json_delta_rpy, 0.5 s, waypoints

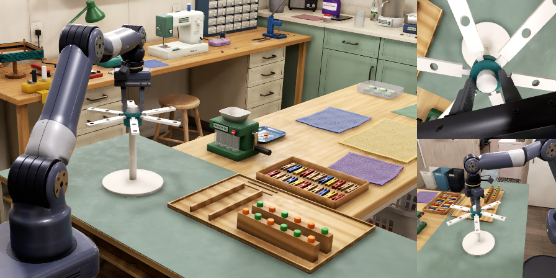R 581 255 264, 0 0 -100, -74 67 0, 41. Base. Camera -689 -1161 869, 71 61 -35, 66 -75 4

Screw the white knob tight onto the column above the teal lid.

{"arm": {"position": {"x": 0.0, "y": -0.2, "z": 0.1}, "rotation": {"roll": 0.5, "pitch": 0.1, "yaw": 61.7}}, "base": {"forward": 0.0, "left": -0.1, "turn_left": 0.0}}
